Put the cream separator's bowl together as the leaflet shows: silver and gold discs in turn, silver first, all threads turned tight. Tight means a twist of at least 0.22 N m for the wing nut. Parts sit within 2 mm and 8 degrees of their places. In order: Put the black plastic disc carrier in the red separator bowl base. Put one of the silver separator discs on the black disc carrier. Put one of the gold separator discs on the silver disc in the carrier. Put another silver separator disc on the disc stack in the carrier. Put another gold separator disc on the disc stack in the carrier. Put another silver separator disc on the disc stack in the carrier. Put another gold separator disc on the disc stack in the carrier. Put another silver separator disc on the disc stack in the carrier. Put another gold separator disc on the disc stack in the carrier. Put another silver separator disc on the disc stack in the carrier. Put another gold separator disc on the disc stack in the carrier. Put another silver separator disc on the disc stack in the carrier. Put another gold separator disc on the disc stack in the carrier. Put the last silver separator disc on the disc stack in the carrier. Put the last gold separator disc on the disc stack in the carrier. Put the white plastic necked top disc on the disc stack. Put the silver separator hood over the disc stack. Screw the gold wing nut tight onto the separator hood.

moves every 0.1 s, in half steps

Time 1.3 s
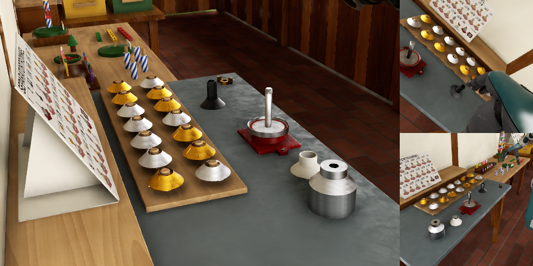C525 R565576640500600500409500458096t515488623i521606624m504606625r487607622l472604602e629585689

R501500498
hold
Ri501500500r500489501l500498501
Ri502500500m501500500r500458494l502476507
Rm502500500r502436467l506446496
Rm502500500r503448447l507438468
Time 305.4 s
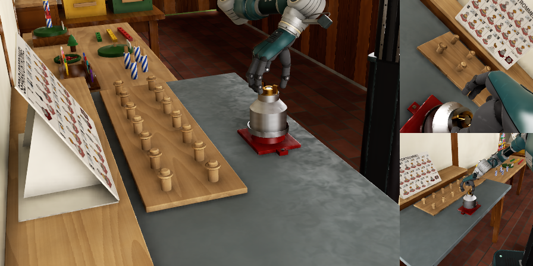C525 R543617560498600499411498455057t515511624i524583625m506583625r490541566l479539560e528582646

R499498496
R491498490
R483498486
R481496485
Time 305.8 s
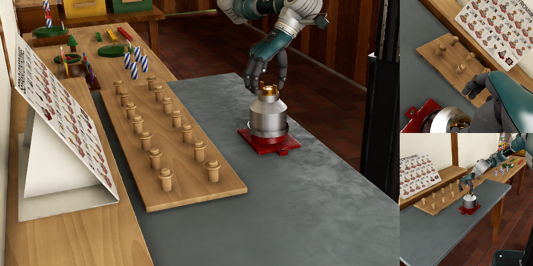C525 R540617558498600499411498455059t515509624i524583625m506583625r490541566l479539560e527582645

R486496488
R488498489
Rt501508500
Rt502511500
R497498497t503513500
R496498495t503515500
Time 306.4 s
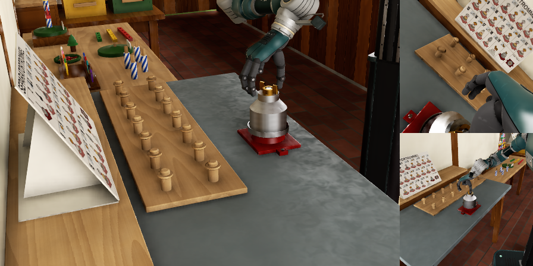C525 R539617557499600499411499454066t513502624i524583625m506583625r490541566l479539560e527581644

R494498494t504517500
Rt504518500
Rt505520500
R494496494t505522500
R491496492t505523499
Rt506525499
Rt506527499
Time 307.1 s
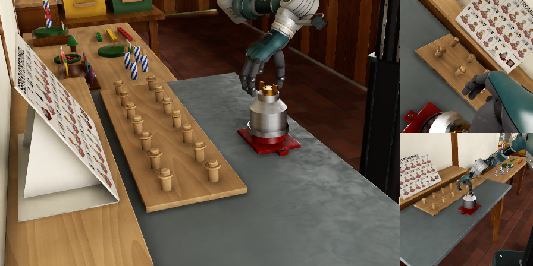C525 R539617557499600500411499454065t513502624i524583625m506583625r490541566l479539560e527581644

Rt507528498
Rt507530498
R491498492t507531497
Rt507532497
R502500499500500500500t508524499i500508500m500508500
R503496503499502502500t508518501i500513500m500513500
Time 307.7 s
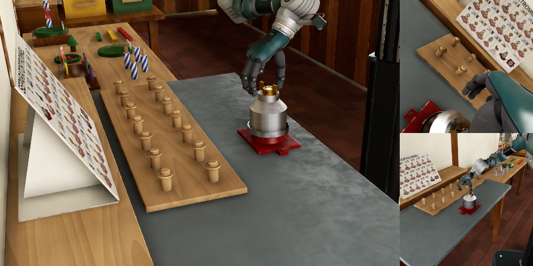C525 R540617557499600500411499454062t514507624i524584625m506584625r490541566l479539560e527582644

R501480504t508514502
R503456503t506511502
R504430501t504508501
R506412500t500496500e481474472
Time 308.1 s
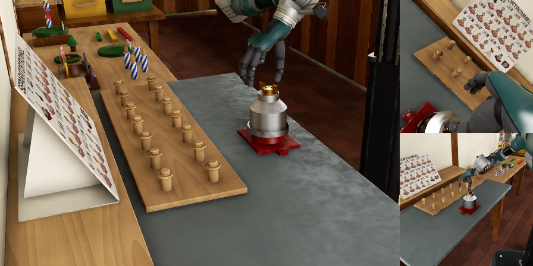C525 R540609558498600499411498455063t521518626i524595625m506596625r490541566l479539560e526580643

R506404500t495483499
R506408500t495482498e477462465
R504426501t496487498e468446472
R502450499e466440483
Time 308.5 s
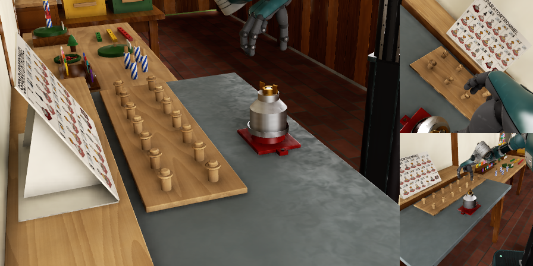C525 R540590558498600499411497454080t516500625i524595625m506596625r490541566l479539560e521571636

R502472499e477456492
Rt499499500e489480499
R504498501
hold
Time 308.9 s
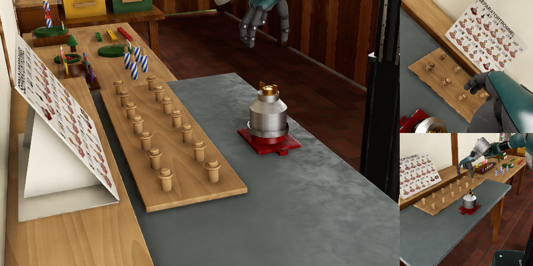C525 R540587558498600499411498454083t515498625i524595625m506596625r490541566l479539560e518566634

hold
hold
hold
hold
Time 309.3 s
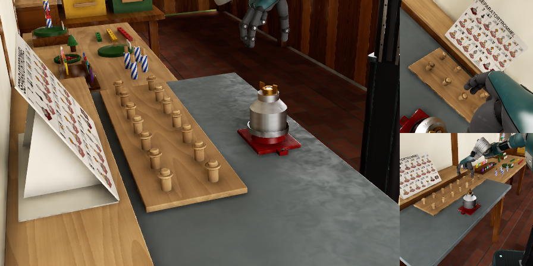C525 R540587558498600499411498454083t515498625i524595625m506596625r490541566l479539560e518566634

hold
hold
hold
hold
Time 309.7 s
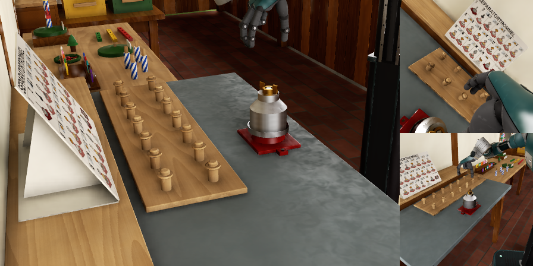C525 R540587558498600499411498454083t515498625i524595625m506596625r490541566l479539560e518566634

done
